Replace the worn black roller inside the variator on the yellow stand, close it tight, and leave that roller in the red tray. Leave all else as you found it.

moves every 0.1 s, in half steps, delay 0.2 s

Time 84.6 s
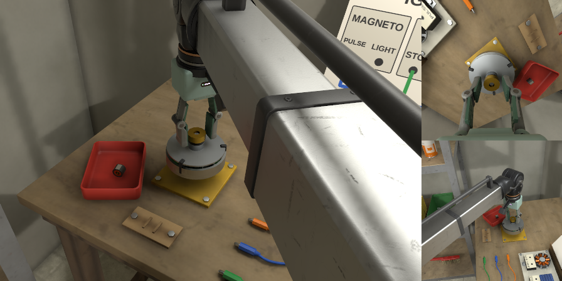C538 R499594374500600500424500435042e505537350

R500500500500348500500
R500500500500348500500
R500500500501350498500
R500500500500350500500
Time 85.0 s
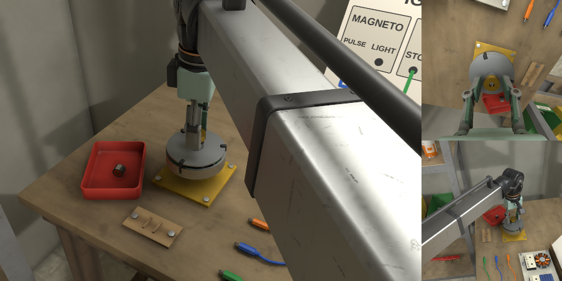C538 R499594375500600500515500401042e505537351

R500500500500354500500
R500500500500374500500
R500500500500404500484
R500500500500464500500
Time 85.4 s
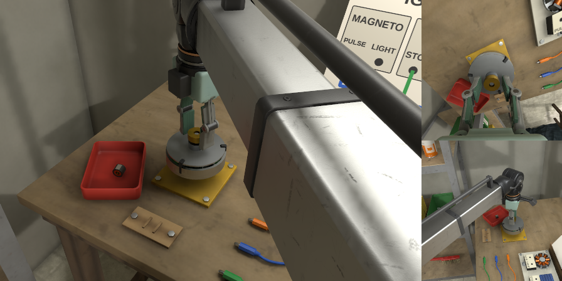C538 R499594375500600500582500443042e505537351

R500500500500524500500
R500500500500582500500
R500500500500620500500
R500500500500642500500
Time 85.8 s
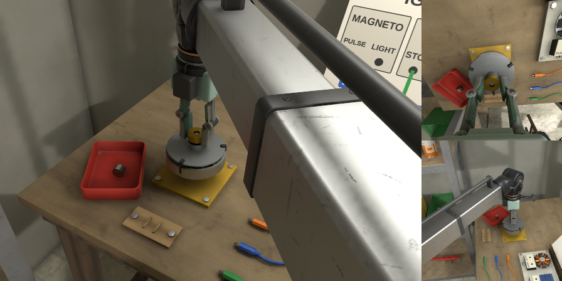C538 R499594375500600500572500431031e505537351

R500500500500650500492
R500500500500650500500
R500500500500650500500
R500500500500652500500
